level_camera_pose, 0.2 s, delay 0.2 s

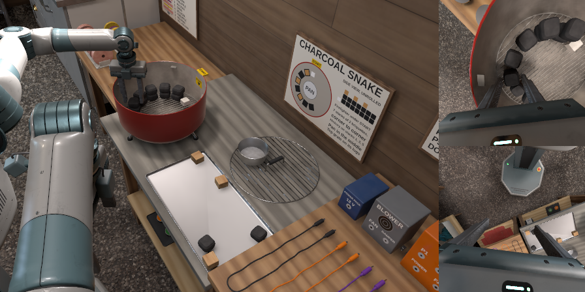R -200 592 372, 0 100 0, -1 0 100, 128. L -315 894 1176, 0 100 0, 100 0 -3, 54. Base. Camera 1034, 2 70 72, 100 -3 0
R450648343500600500499500600128 L421724544500600500600500497054 B500500500

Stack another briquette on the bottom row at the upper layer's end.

L429704532500600501600500498054
